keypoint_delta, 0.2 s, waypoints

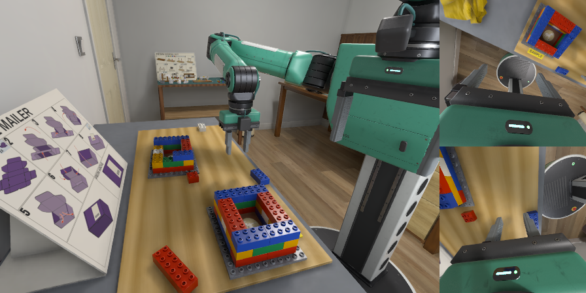R 62 293 615, 0 100 1, 95 0 31, 46. L 230 129 289, 0 100 0, -51 0 86, 110. Base. Camera 389, 1 42 91, 100 -3 0

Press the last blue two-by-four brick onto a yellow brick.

R545512480501499496500499500 L500500500 B500500500
